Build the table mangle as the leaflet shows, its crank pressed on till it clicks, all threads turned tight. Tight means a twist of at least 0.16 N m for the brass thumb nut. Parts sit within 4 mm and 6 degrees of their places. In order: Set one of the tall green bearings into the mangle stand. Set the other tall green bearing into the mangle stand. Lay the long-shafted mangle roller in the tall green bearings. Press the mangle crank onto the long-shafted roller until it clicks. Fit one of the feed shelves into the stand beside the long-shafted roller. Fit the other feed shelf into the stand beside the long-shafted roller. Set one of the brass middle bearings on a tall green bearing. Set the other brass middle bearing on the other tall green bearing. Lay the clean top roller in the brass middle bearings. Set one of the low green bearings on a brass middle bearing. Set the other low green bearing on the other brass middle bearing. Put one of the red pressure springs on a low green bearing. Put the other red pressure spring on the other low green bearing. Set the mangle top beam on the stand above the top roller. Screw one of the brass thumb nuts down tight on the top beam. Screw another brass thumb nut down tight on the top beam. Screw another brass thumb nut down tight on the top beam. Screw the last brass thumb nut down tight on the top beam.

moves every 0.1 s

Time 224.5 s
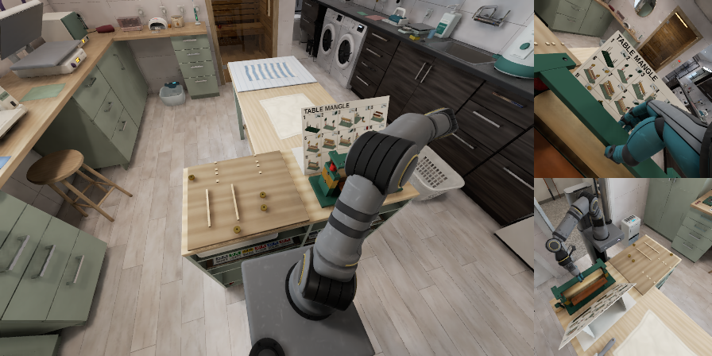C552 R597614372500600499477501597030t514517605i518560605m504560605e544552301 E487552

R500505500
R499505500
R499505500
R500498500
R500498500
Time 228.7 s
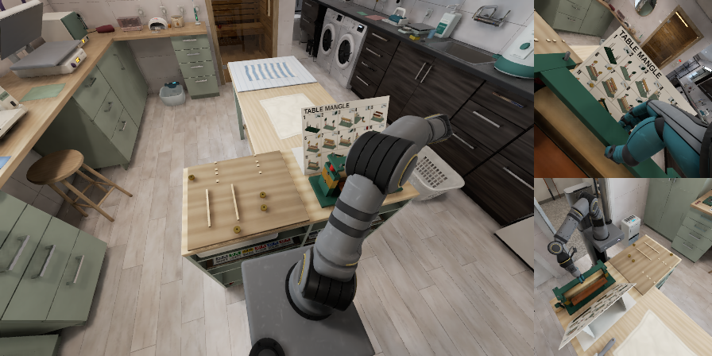C552 R597618372500600499477501597030t514517605i518560605m504560605e545553302 E487552

R500500500t502520494i499487497m500494498
Rt500506499i500496499m500498499
Rt500499500i500501500m500501500
Rt500499500i500501500m500501500
Rt500499500i500502500m500502500
Rt500498500i500502500m500503500
Rt500494500i500506500m500506500
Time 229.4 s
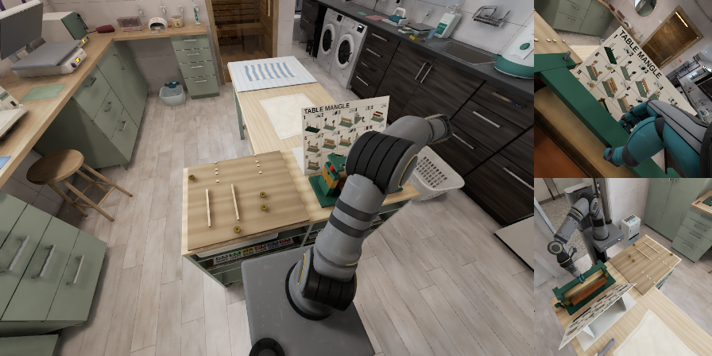C552 R597618372500600499477501597036t514514605i518563606m504563605e545553302 E487552

hold
Rt499497500
hold
R498497500t499501500
R495486501i499500500
R486474501
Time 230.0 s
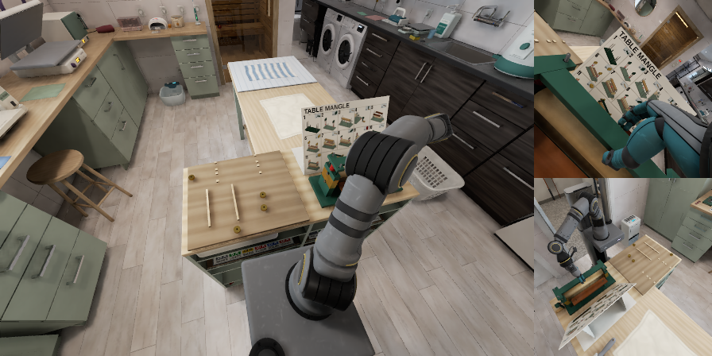C552 R596617372500600499477501597045t513510605i518567606m504568605e545553301 E487552

R466470502500498500500
R444473502500495500500
R430479503500494500500
R426483503500494500500
R425489503500495500500
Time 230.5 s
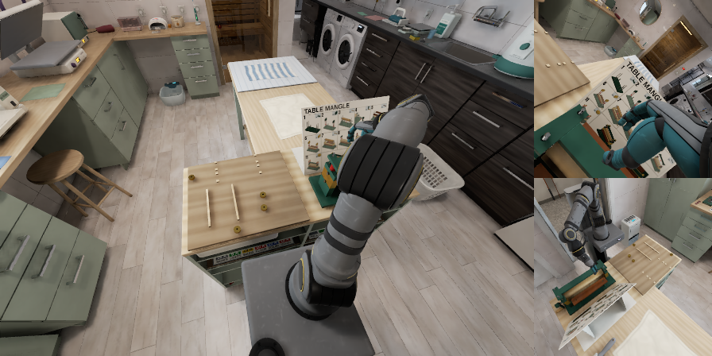C552 R573605373500600499471501596044t513511605i517567605m504568605e535545289 E487552

R425497503500495501500
R425506503500494501500
R426514504500493501500
R426520504500493500500
R428524503500493500500
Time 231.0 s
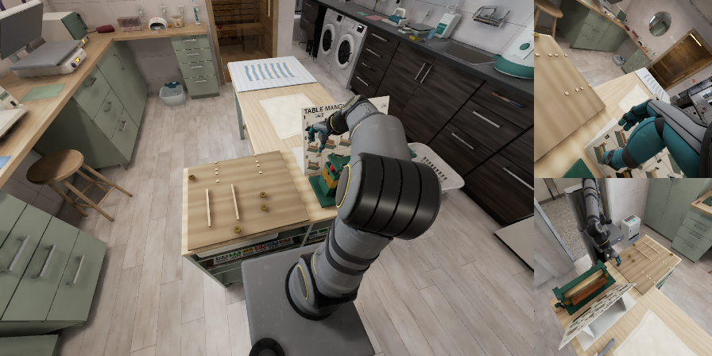C552 R542607374500600499463501593044t513511605i517567605m504568605e531542278 E487552

R428525503500494500500
R429525503500494501500
R428525503500494501500
R428526503500494501500
R428526503500494500500
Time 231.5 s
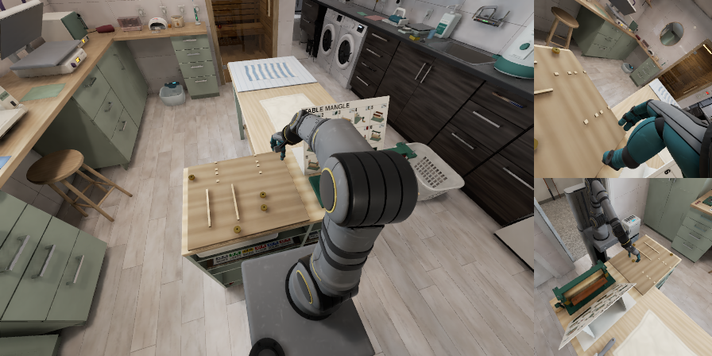C552 R508619375500600499454501589044t513511605i517567605m504568605e526543282 E487552

R429526503501494500500
R429525503501494500500
R428525503501494501500
R428525503500494501500
R428525503500494501500
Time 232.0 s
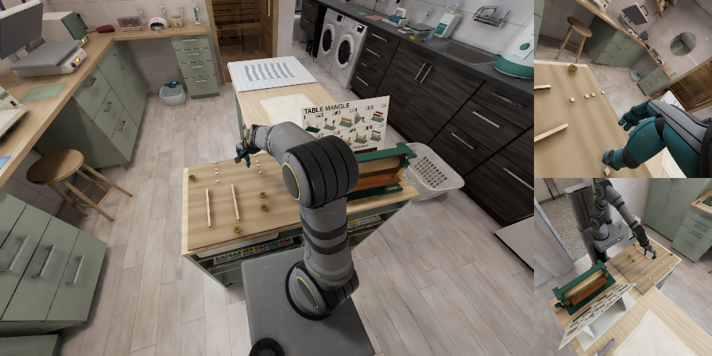C552 R472632377500600499445501584044t513511605i517567605m504568605e515548293 E487552

R429525503500495501500e458524518
R429525503501494500500
R429525503501494500500
R429525503501494500500
R430525504501495501500
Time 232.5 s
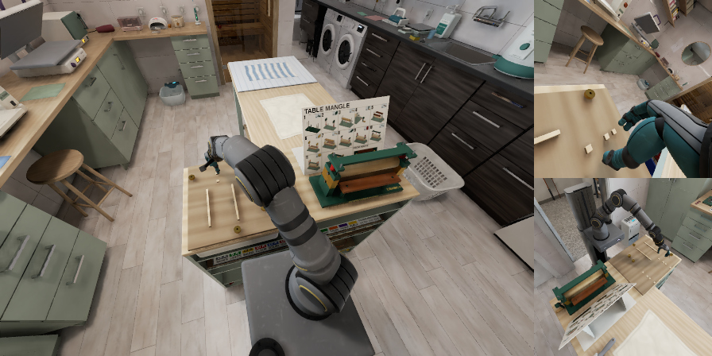C552 R439644378501600500438501578044t513511605i517567605m504568605e495561300 E487552

R431524503501494501500
R438521503501495501500
R450517503500496501500
R469511503
R486505503
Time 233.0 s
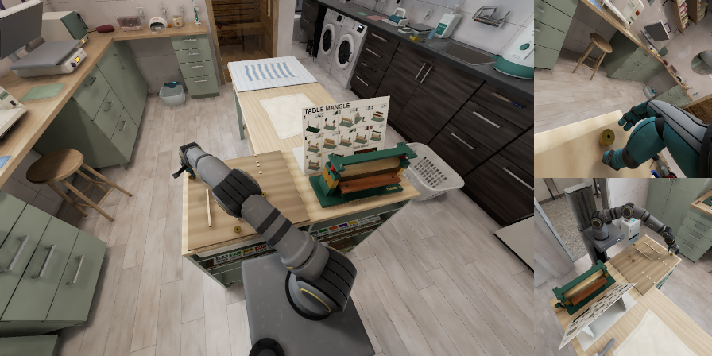C552 R413653378500600500432501574044t513511605i517567606m504568605e482582305 E487552

R496501502501499501500
R500499501
hold
R501499500500500500500
R501499500
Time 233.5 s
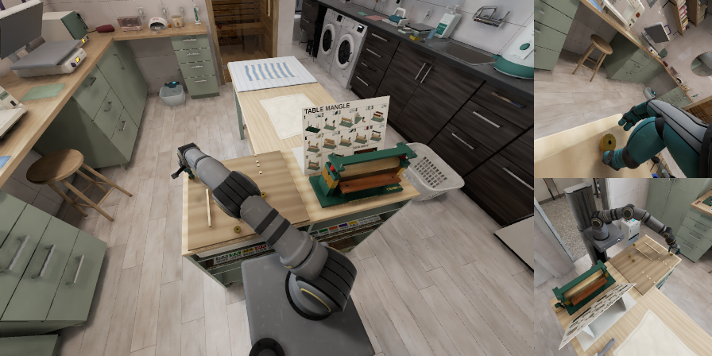C552 R411654379500600500432500573044t513511605i517567605m504568605e481584305 E487552

hold
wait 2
R502499501
R503499501
hold
hold
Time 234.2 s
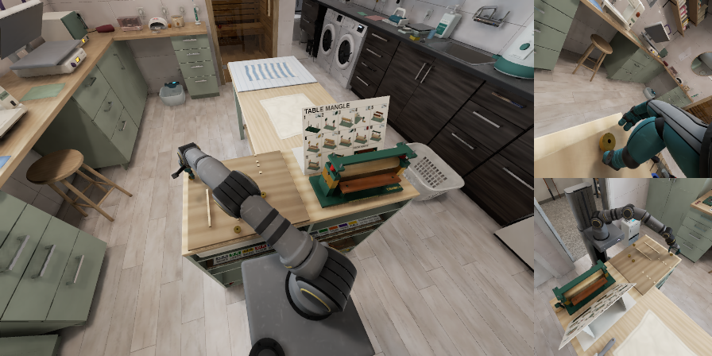C552 R412654379500600500432500573044t513511605i517567605m504568605e481583305 E487552

hold
R501507500t500503500i500496500m500497500
R501514501t500505500i500495500m500495500
R501518501i500495500
R501515500t500505500i500494500m500496501
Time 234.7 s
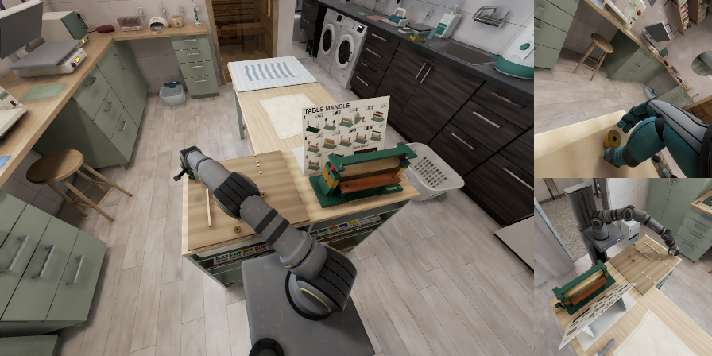C552 R412659379500600500432500573036t513515605i517563606m504563605e481585306 E487552

R501509500t500505500i500494500m500496501
Ri500494500m500495500
Rt500505500i500494500m500494500
R501499500t500505500i500494500m500494500
Rt500505500i500494500m500495500
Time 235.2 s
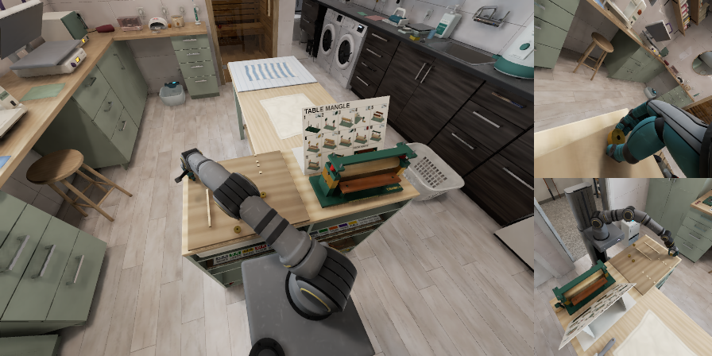C552 R412660379500600500432500573023t513520605i517555606m504556606e481587307 E487552

Rt500501500i500499500m500494500
Rm500494499
Rm500494499
Rt501507498i500494498m500499499
Rt501513497i500491498m500499499
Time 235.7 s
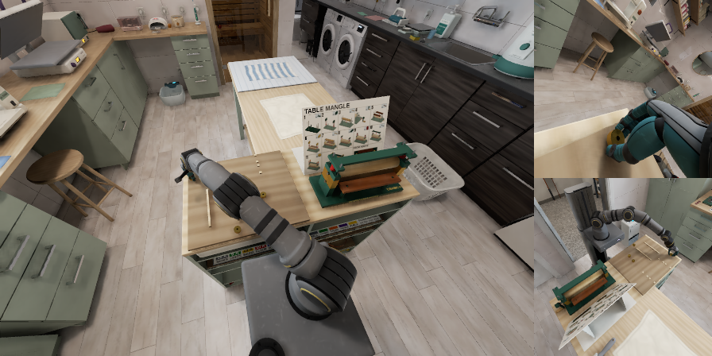C552 R412660379500600500432500573020t513520605i518554606m504552606e481587306 E487552

Rt501514497i500491498
R502497500m500497499
R505486500
R512474501t501511497
R531468501500499500500i499491497
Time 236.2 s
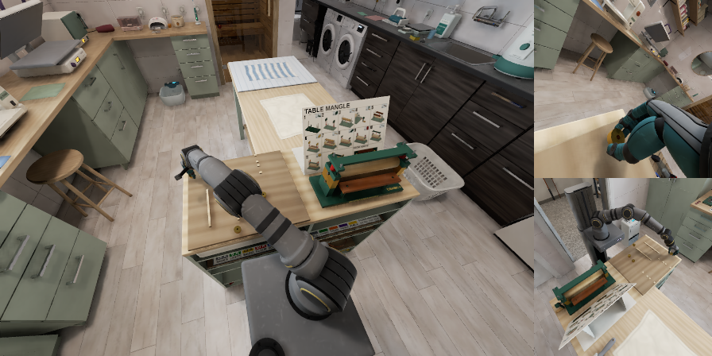C552 R414655379500600500432500573019t512521605i518554606m504553605e482583306 E487552

R550469502500498500500
R562472501500497500500
R566474501t501514497i500490497m500497498
R566475501499497500500t502515496i500489496m500496498
R566475502t502516496
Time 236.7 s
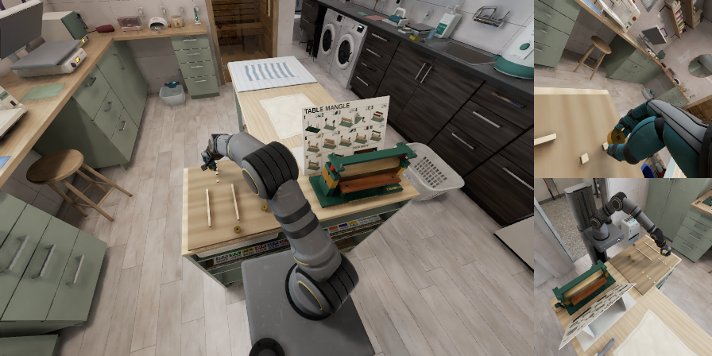C552 R442642380499600501429499570018t512521605i518553606m504552605e499562305 E487552

R566474502499497499500
R566474501e538475488
R567474502500497500500e535479486
R567475502500497500500e532482485
R566475502500497500500
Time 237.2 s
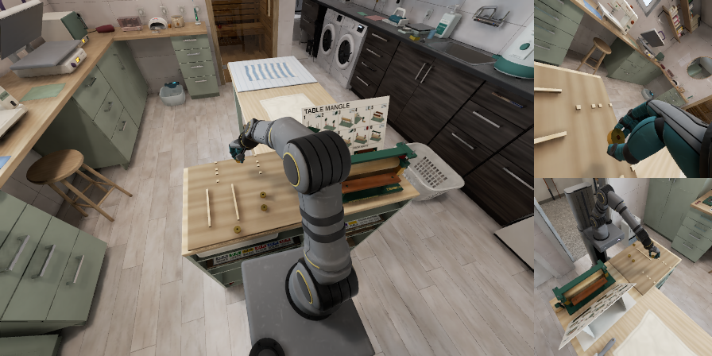C552 R471631380500600501426499567018t512521605i519553606m504552605e517551300 E487552

R566475502499498500500
R566475502499498500500
R566475502499497500500
R565475502
R565475502500497499500
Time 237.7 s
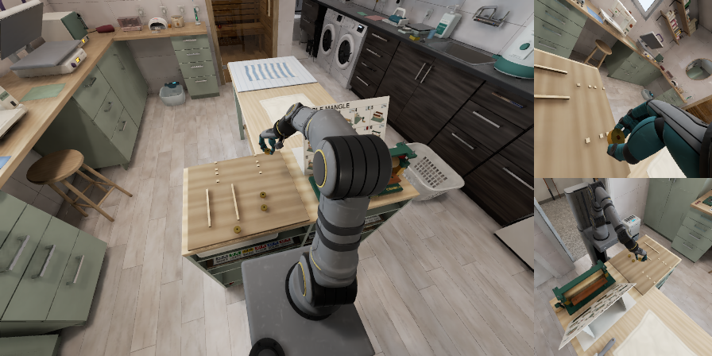C552 R501620381499600500424499564018t512521605i519553605m504552605e527546293 E487552

R565475502
R565475502500497500500
R565474502
R564475502499498500500
R556479501499498499500t504515496i498488496
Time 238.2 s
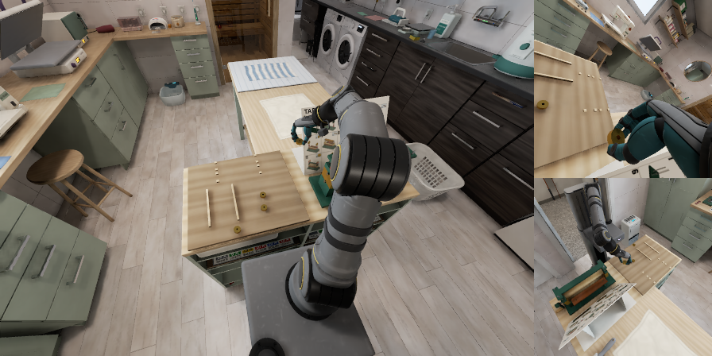C552 R528609382499600501421499562018t512521605i519553605m504552605e534546293 E487552

R545484501
R527490501500499500500
R512495500
hold
hold
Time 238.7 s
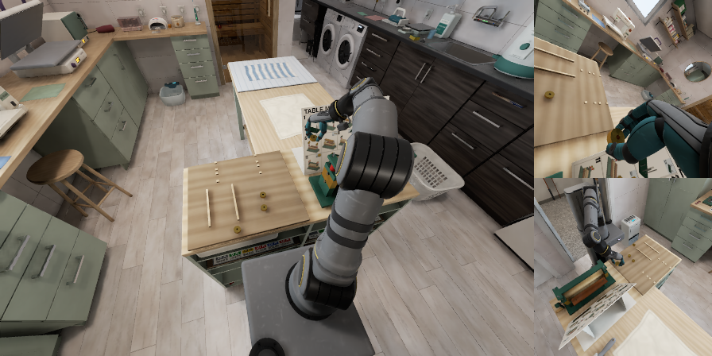C552 R540605381499600500420499560018t514521605i517553605m504551605e537548295 E487552

R500500501t501516496m500498500
hold
B498494500
B493484500
B488473500
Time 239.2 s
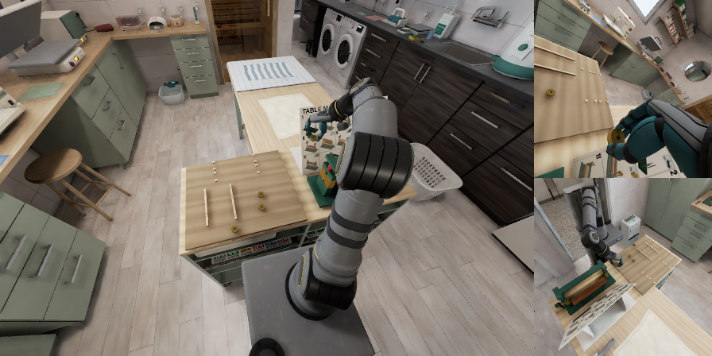C552 R540605382500600500420500560018t513521605i517553606m503552605e536548295 E487552

B484463500
Rt500513497i500489497 B481454500
Rt500511498i500491498m500498499 B478447500
Rt500511497 B475442500
B474439500
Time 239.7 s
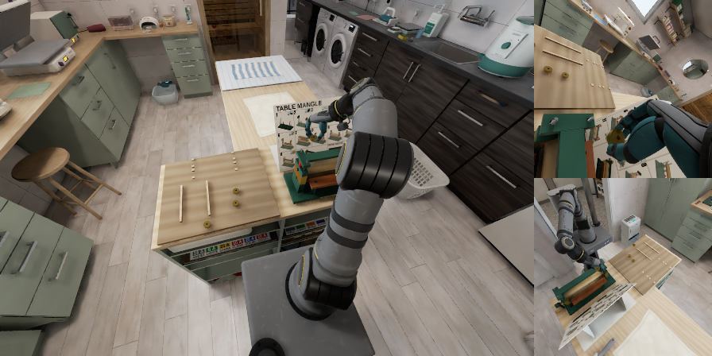C552 R540605382500600500420500560019t512521605i518553606m503552605e534548296 E487552

B474438500
B475439500
B476443500
B478449500
B481457500
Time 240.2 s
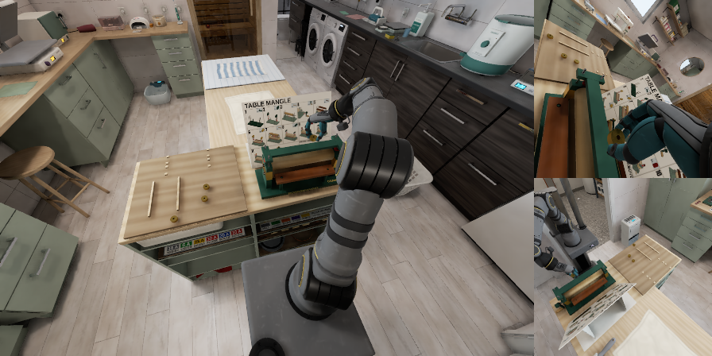C552 R540605382499600500420499560019t512521604i518554606m503552605e536548295 E487552

B486466500
B490476500
B495488500
hold
hold
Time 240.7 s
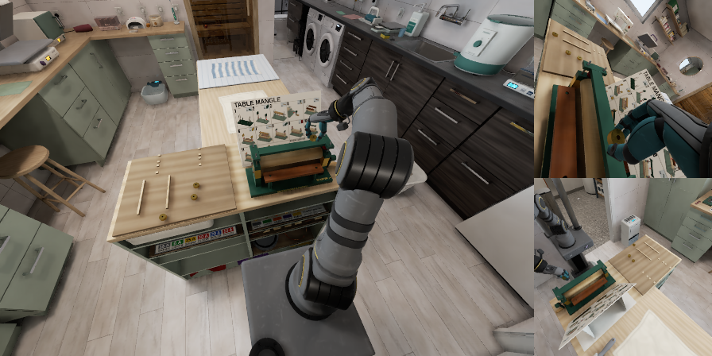C552 R540605382499600500420499560019t512521604i518554606m503552605e536548296 E487552

hold
hold
hold
hold
R502500501
R511500502
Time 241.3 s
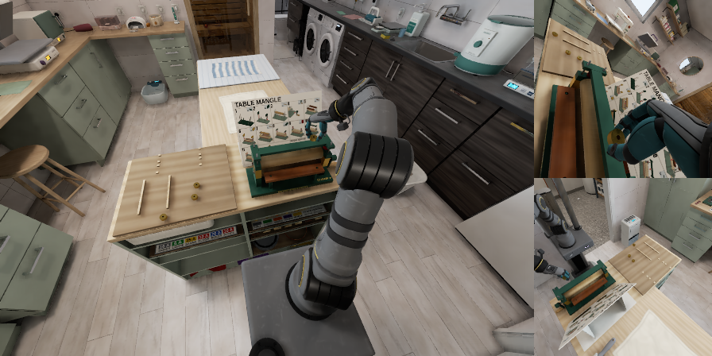C552 R540605382500600500420499560019t512521604i518554606m503552605e537548295 E487552

R522500505
R536500508
R543500510
R542504508
R533507506i499489497
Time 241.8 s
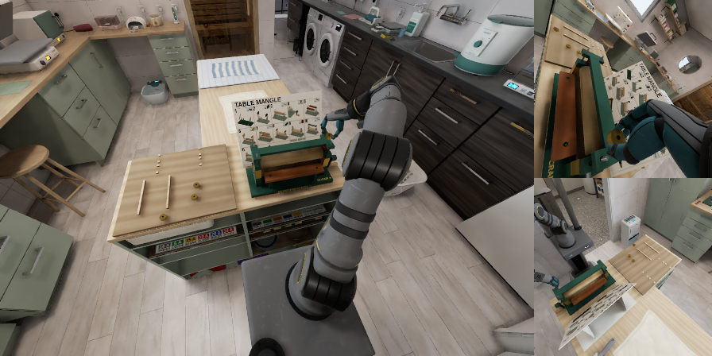C552 R557606385499600500420499560019t512521604i518554606m503552605e543552302 E487552

R519508504500500499500t502513497i499489496
R508507502t502511498i500490497
hold
hold
hold
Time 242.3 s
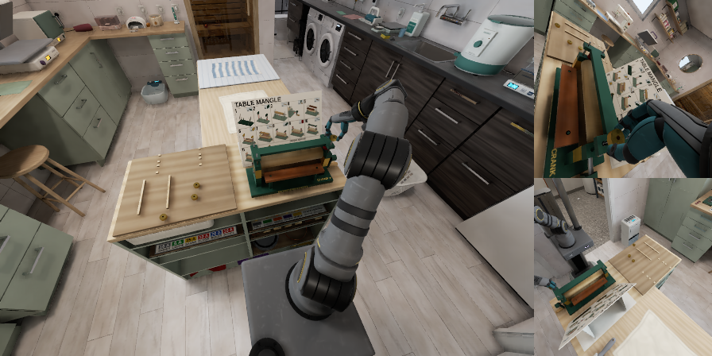C552 R560608386500600500420500560019t512521605i518553606m503552605e545555304 E487552

hold
hold
R499500500
R498500500
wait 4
R501502501500500502500
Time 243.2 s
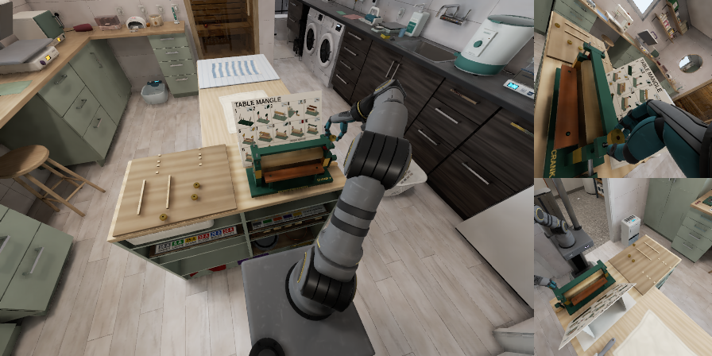C552 R560608386500600500420500560019t512521605i518553606m503552605e545554304 E487552

R502504501499500503500
R502505501499500503500
R501505501
R500505501500500501500
R500505500
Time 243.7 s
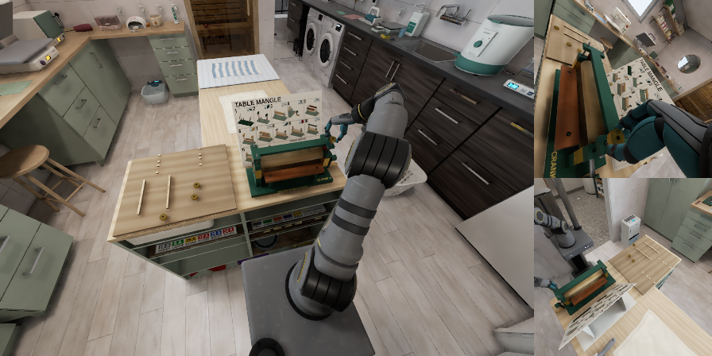C552 R560610386497600499420498560019t512521605i518553606m503552605e546556305 E487552

R500505500
R500506500
R499506500
R499505500
R500503500
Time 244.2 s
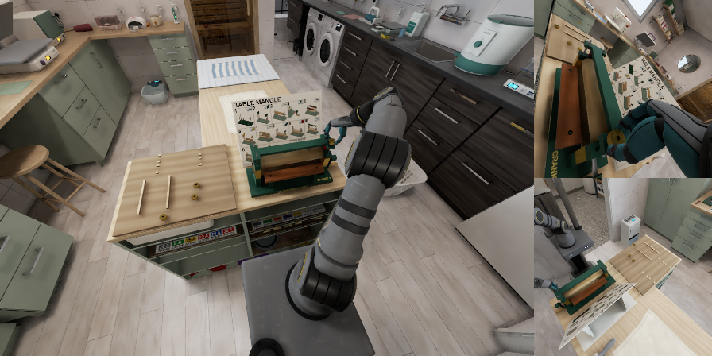C552 R560613386497600499420498560019t512521605i518553606m503552605e546556306 E487552

Rt503513497i499491497
Rt503514496i499490496
Rt503513497i499491497
Rt503512497
R499500500t502509498i499493498m500499499
R499500501t501503500i500498500m500499500
Rt500499500i500501500m500501500
Rt500499500
Rt500499500i500502500m500503500
Rt500498500i500503500m500503500
R500500501t501497500i500506500m500506500
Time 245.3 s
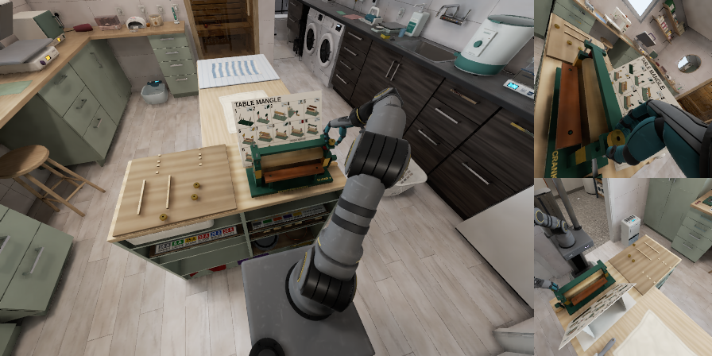C552 R560613386497600499420498560024t511518605i518555606m503554605e546556306 E487552

Rm500505500
Rt501499499m500504500
Rt501502500
Rt501503500
hold
R500500501t500502500
R500500503
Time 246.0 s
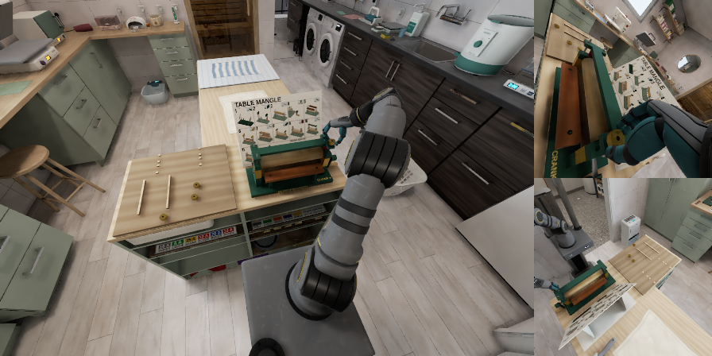C552 R560613386497600499420498560029t513518605i518560606m503559605e546556306 E487552

R500500506
R500501513501500498500t500502499
R498501516501500497500
R487501499501500497500t500504499
R477500476t500506499
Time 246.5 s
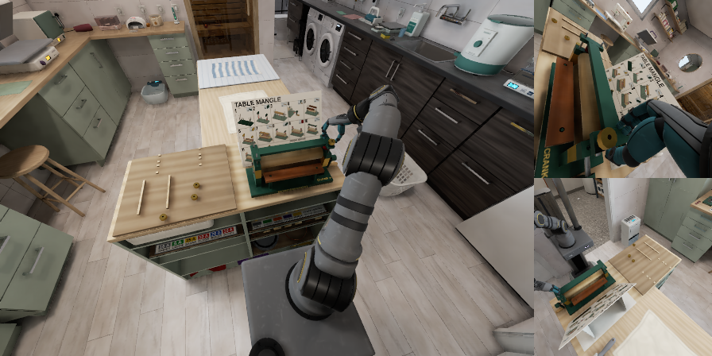C552 R560614390499600500420499560031t512516604i518560606m503559605e546558308 E487552

R488499464
R506499470t509510500
R527500499t506508500
R533501526t502500500
R515501537t500498500
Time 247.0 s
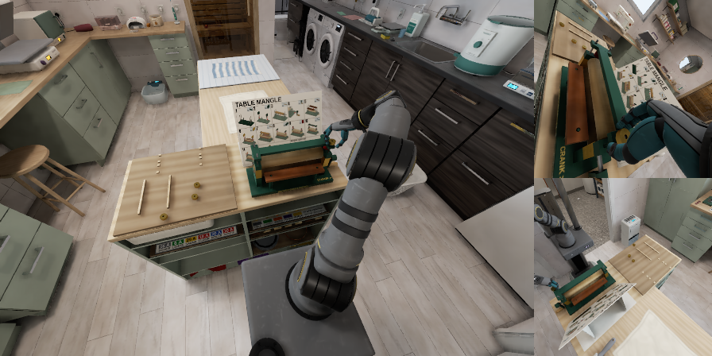C552 R563613384500600500420499560029t514522604i518562606m504565606e547555305 E487552

R493502529i499497499m500494498
R472500501m500498500
R467499474
R486499463m500501500
R506499470t510507501
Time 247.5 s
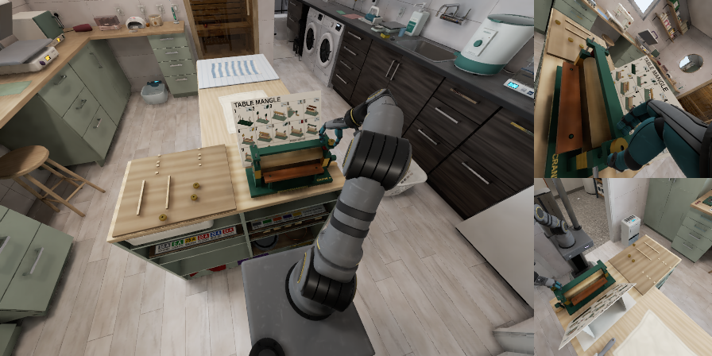C552 R556614385500600500420500560035t506512604i517559605m503559605e542552301 E487552

R528500499
R533500526t501502500
R515501537m500498500
R494502529t499500500m499493499
R472501501m500498500
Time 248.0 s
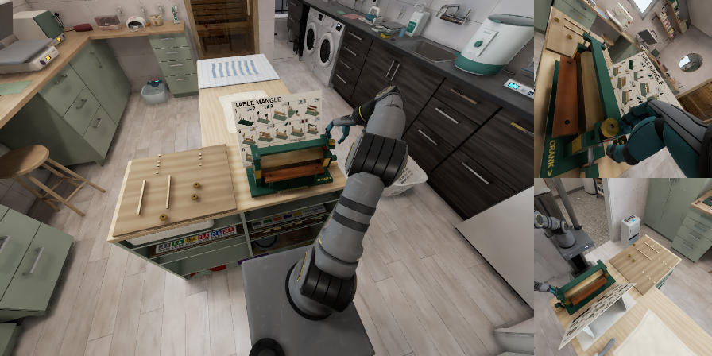C552 R564614389500600500420500560029t513520604i518561605m504561605e548559308 E487552

R467499475
R485499464
R506499470t510507500
R528500499
R533500526t502502500
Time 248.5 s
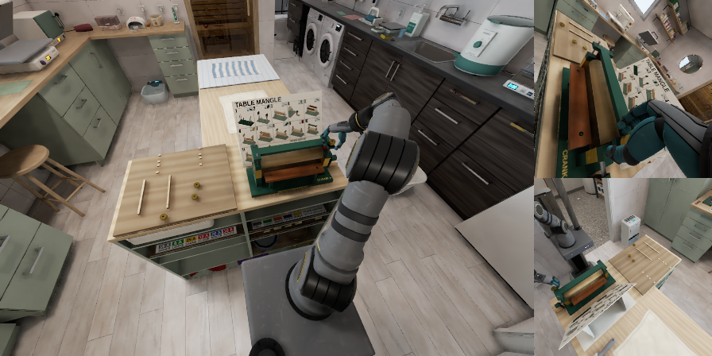C552 R560614381500600501420499560029t513519604i517560605m504561606e545552301 E487552

R515501537t500501500
R494502529t499500500m499494499
R472500501m500498500
R467499474i500499500
R486499463
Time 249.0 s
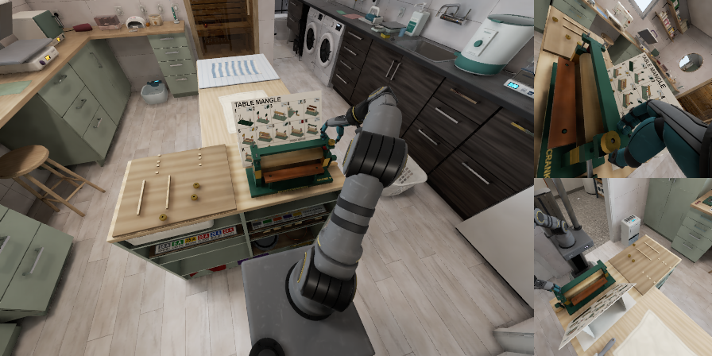C552 R557614387500600501420500561034t504513604i517560605m504559605e544555304 E487552

R506499470t510507500m500501500
R527500500
R532500527t502502500
R515501537e511528533
R494502529t499500500m499494498e499516521
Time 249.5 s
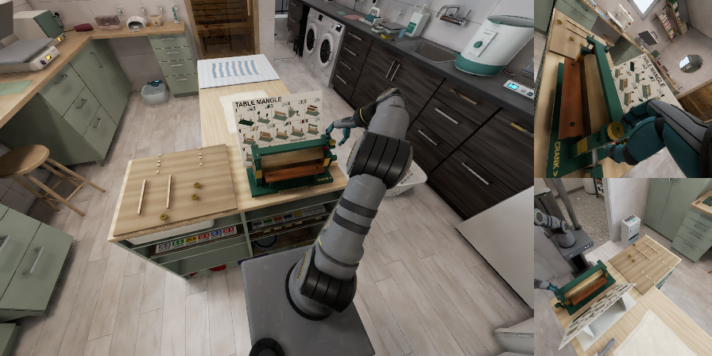C552 R564614387500600500420500560030t513519604i518563606m504561606e548558307 E487552

R472500501m500498499
R467499474m500499500
R486499463
R506499470t510507500
R527500499
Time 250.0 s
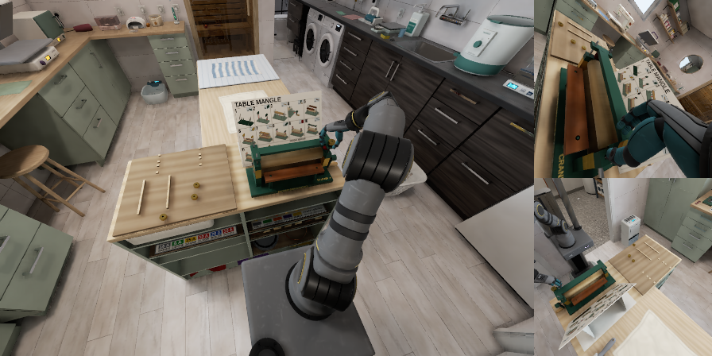C552 R557614381500600501420500560029t511518604i518560605m504559605e543551301 E487552

R532501526t502502500
R515501537
R494502529t499500500m499494498
R473500501m500498499
R467499475
